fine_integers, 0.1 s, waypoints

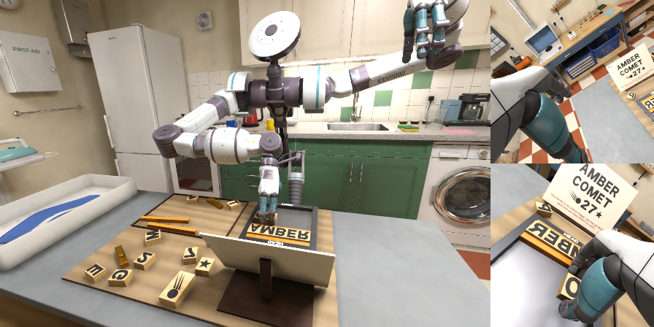R 603 79 860, 3 0 -100, 100 0 3, 52, tips 21 22 153, 30 94 155, 6 93 154. L 535 450 1346, 0 0 -100, -100 0 0, 119, tips 21 14 152, 30 -130 154, 6 -130 154. Base. Camera 1287 231 1288, -90 -31 -32, -31 95 -5
60313,7883,85958,22032,22101,371,5161,2147,2172,15310,2990,9399,15468,556,9347,15434,53477,45035,134647,22207,-22202,-44,11900,2137,1351,15194,2991,-12958,15360,575,-13009,15448,0,0,0

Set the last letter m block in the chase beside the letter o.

60306,7899,85871,21893,22237,484,5313,2164,2049,15309,2986,9468,15464,560,9410,15432,53457,45039,134601,22211,-22213,0,11900,2137,1351,15194,2991,-12958,15361,575,-13009,15449,6,44,1
